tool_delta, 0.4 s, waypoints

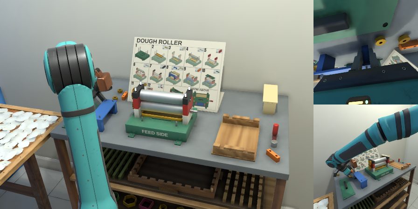R -265 707 1216, 55 82 -15, 27 0 96, 19. Base. Camera 737, -3 50 86, 100 5 0

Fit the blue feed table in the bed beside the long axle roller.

R476498473496500494490 B500500500
